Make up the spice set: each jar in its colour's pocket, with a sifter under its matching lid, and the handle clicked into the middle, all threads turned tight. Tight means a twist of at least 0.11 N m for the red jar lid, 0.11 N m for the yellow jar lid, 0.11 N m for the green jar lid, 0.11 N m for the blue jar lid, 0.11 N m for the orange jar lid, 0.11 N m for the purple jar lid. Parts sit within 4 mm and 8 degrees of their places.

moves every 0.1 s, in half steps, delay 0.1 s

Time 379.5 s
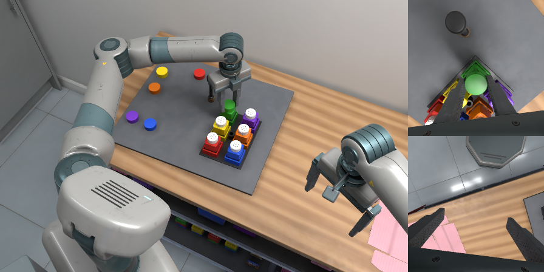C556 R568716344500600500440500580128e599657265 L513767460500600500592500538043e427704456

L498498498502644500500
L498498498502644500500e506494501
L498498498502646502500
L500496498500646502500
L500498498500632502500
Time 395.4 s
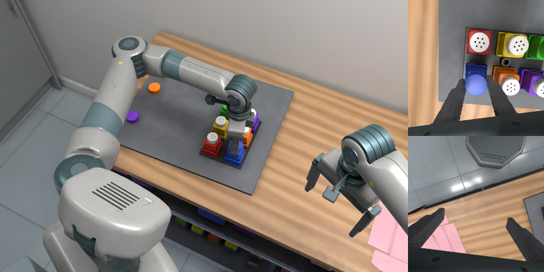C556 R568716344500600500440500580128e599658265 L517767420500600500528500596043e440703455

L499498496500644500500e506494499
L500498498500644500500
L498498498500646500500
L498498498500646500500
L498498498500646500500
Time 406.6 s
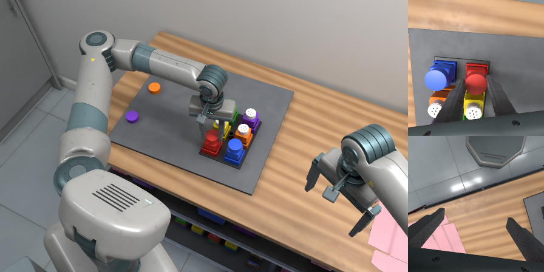C556 R568716344500600500440500580128e599659265 L499766428500600500408500539043e418699456

L500502498500646500500
L500502498500646500500
L500502498500646500500
L500502498500646500500e502494502
L500500498500646500500
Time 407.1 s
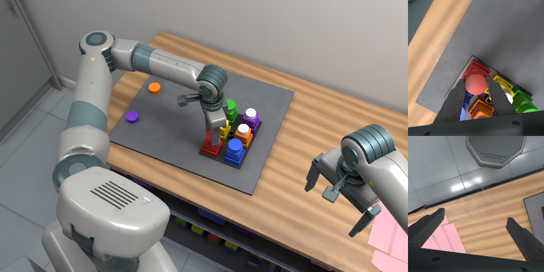C556 R568716344500600500440500580128e599658265 L499766428500600500491500600043e418699456

L500500498500644500500
L500500498500644500500
L500502498500646500500
L500502498500646500500e502498500
L500502498500646500500
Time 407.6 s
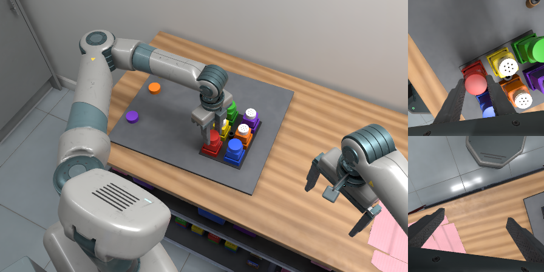C556 R568716344500600500440500580128e599658265 L499766428500600500576500565043e419698456

L500502498500646500500
L499502496500646500500
L499500496500646500500
L500500498500644500500
L500502498500646500500e500494502
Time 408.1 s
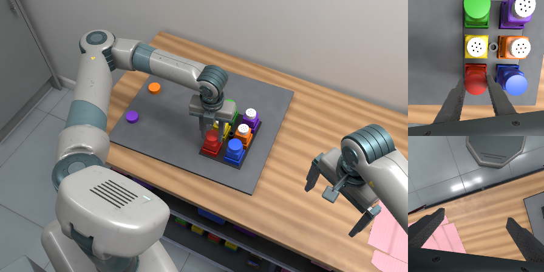C556 R568717344500600500440500580128e599657265 L499766428500600500589500455043e419698456

L500502498500646500500
L500502498500646500500
L500502498500640500500
L500500498500602500500
L500500498500556500500
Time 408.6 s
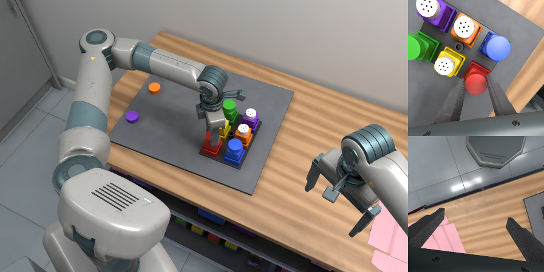C556 R568716344500600500440500580128e599658265 L499766428500600500514500401043e419697456

L499500496500520500500
hold
hold
hold
L500498498500500500500
hold
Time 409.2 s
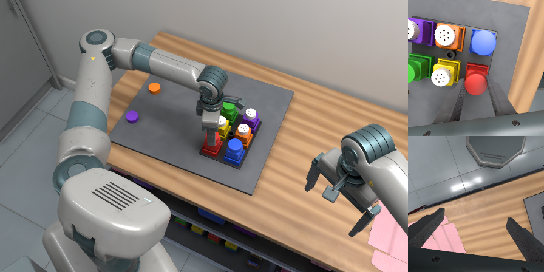C556 R568716344500600500440500580128e599658265 L499766428500600500489500401043e419698456

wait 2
L500498498500496500510
L499500496500486500500
L499500496500446500500
L499500496500404500500
L500500498500372500500
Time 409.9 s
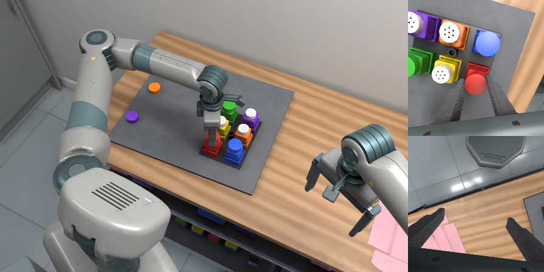C556 R568716344500600500440500580128e599658265 L499767428500600500514500401053e419698456

L500500498502358500500e502500502
L500498498502356500500
L500496498502354500500
L500496498500354500500
L500496498500354500500
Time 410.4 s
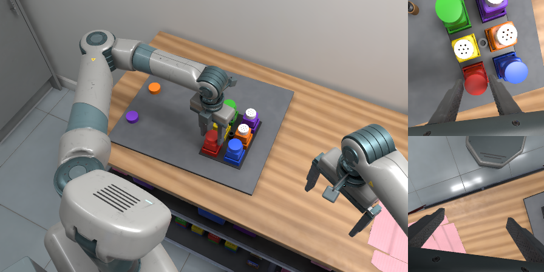C556 R568716344500600500440500580128e598659265 L499767428500600500593500463053e419699456

L497498496500354500500e502500500
L499498496500356500500
L500498498502356500500
L500500498502354500500
L500498498502354500500e504500501
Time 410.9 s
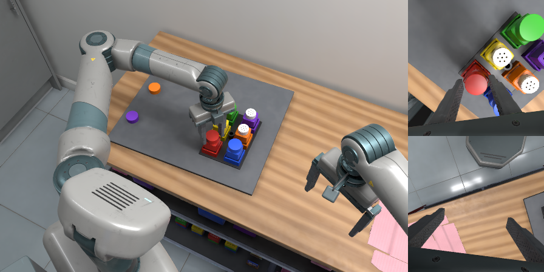C556 R567716344500600500440500580128e599658265 L499767428500600500584500555053e418699456

L500498498500354500500
L500496498500354500500
L500496498500354500500
L497498496500354500500
L499498496500356500500e502502500
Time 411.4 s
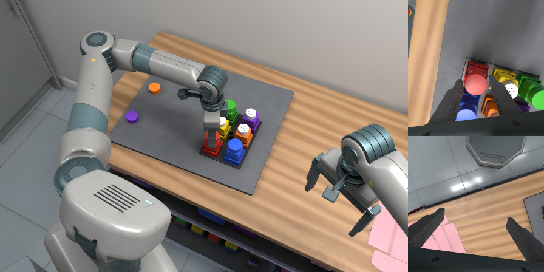C556 R568716344500600500440500580128e598659265 L499767428500600500481500598053e419700456

L500498498500356500500
L500498498500356500500
L500500498500364500500
L500498498500406500500
L500498498500452500485
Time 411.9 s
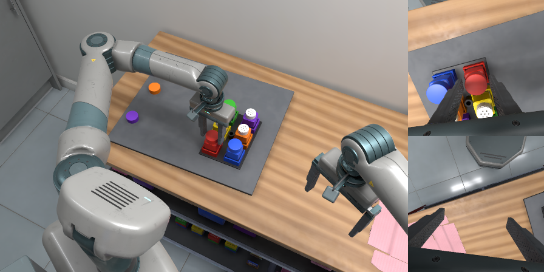C556 R568717344500600500440500580128e599658265 L499767428500600500408500539053e419700456

L499498496500488500500
L499498496500512500500e502494502
L499498496500556500500
L500498498500600500500
L500498498500630500500
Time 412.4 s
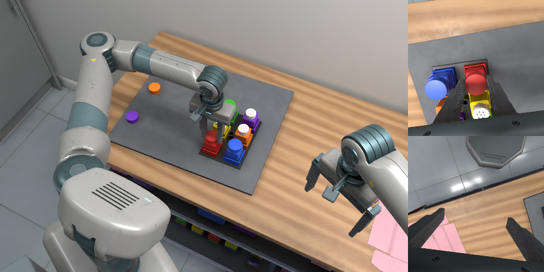C556 R568716344500600500440500580128e599658265 L499767428500600500417500556043e419700456

L500498498500642500500e502494502
L500498498500644498500
L500498498500646500500
L500498498500646500500
L500498498500646500500
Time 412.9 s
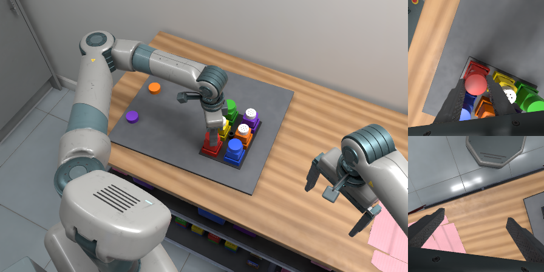C556 R568716344500600500440500580128e598659265 L499767428500600500497500600043e418699456

L499498496500644500500e502496500
L499498496500644500500
L499498496500644500500
L499500496500646500500
L500498498500646500500
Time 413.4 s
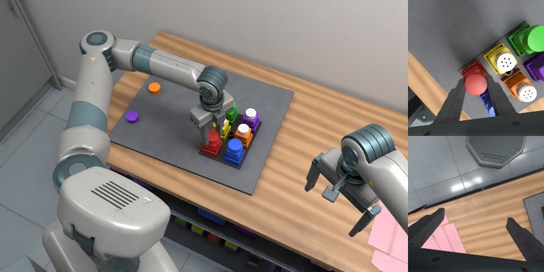C556 R568716344500600500440500580128e599658265 L499767428500600500586500552043e419699456

L500498498500646500500e500494502
L500498498500646500500
L500498498500646500500
L500498498500646500500
L500498498500644500500
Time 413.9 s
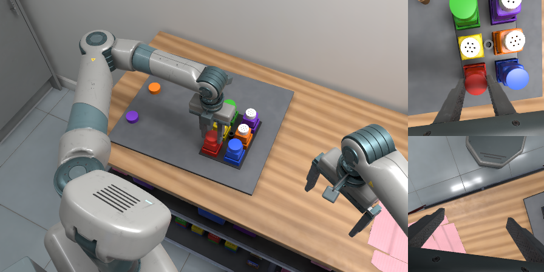C556 R568716344500600500440500580128e598659265 L499767428500600500580500440043e418699456

L500498498500644500500e504496499
L500498498500644500500
L500498498500632500500
L500500498500590500500
hold
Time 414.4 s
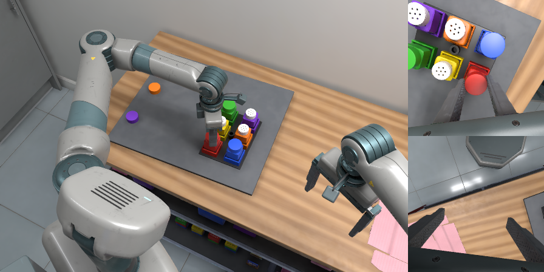C556 R568717344500600500440500580128e599658265 L499767428500600500497500400043e418698456

hold
hold
hold
L500498498500504500510
hold
hold
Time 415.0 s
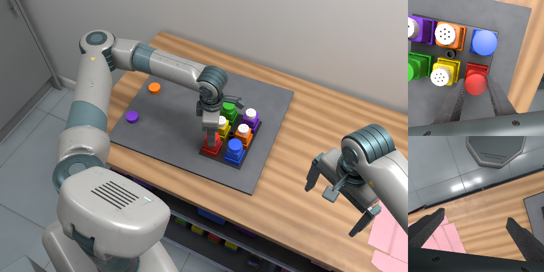C556 R568716344500600500440500580128e599658265 L499767428500600500491500400051e418698456

hold
L500492498502500500500
L500474498
L496452503502494500507
L485430515500480500500
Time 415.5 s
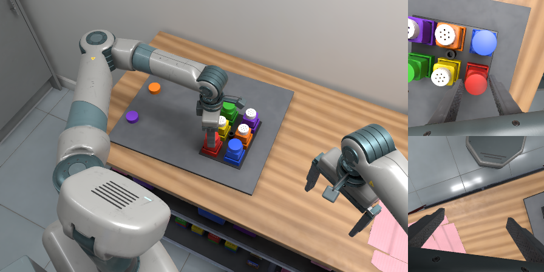C556 R568716344500600500440500580128e599658265 L499765428500600500491500400054e418697456

L466426537500458500500
L438446571500428500500
L417476597500402500500
L400508617500386500500
L395528624500380500500
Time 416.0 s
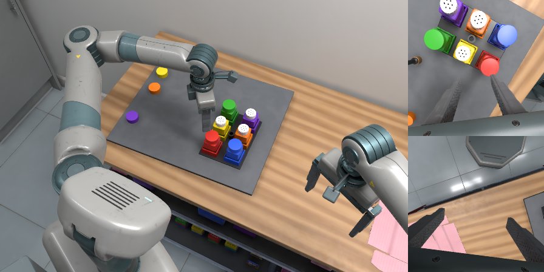C556 R568716344500600500440500580128e599658265 L488755441500600500534500406060e402694453

L393542626500378500500
L395550626502376502500
L395554624502376502500
L397556621502376502500
L397554621502378502500
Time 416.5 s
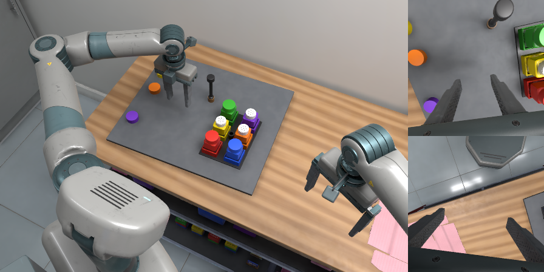C556 R568716344500600500440500580128e599658265 L466764468500600499595500470060e382696447

L402550616502382502500
L412544604502392502500
L428534585504408501500
L448522561504432499500
L469512538502456500500
